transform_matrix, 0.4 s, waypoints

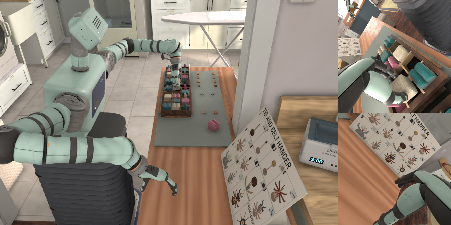R 416 -418 144, 0 0 -100, 100 0 0, 81, tips 13 -10 103, 18 89 104, 3 90 105. L 423 390 82, 11 13 -99, -5 99 12, 29, tips 12 -18 105, 18 -58 106, 3 -60 105. Base. Camera 516 -1000 849, -8 82 -57, 100 8 -3
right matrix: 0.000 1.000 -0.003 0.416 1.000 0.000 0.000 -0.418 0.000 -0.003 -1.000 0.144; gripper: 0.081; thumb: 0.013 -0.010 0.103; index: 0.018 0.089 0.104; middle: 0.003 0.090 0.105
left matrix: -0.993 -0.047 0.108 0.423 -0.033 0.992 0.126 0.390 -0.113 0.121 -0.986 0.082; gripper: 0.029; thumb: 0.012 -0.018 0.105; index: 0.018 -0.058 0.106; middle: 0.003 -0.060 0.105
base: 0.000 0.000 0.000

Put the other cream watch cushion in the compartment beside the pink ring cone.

right matrix: 0.000 1.000 -0.002 0.416 1.000 0.000 0.000 -0.418 0.000 -0.002 -1.000 0.144
left matrix: -0.997 -0.043 0.059 0.423 -0.038 0.996 0.078 0.390 -0.062 0.076 -0.995 0.067; gripper: 0.013; thumb: 0.013 -0.021 0.105; index: 0.017 -0.056 0.105; middle: 0.003 -0.059 0.105
base: 0.000 -0.001 0.000
